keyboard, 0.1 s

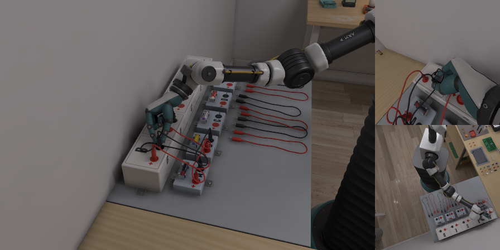R -92 641 741, 1 69 -72, -100 3 1, 0, tips 16 36 125, 17 57 126, 7 45 62, -10 43 56, -22 42 51. Base. Camera 1576, -1 63 78, 100 2 0

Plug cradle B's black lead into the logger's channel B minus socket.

> a1 f1 q2
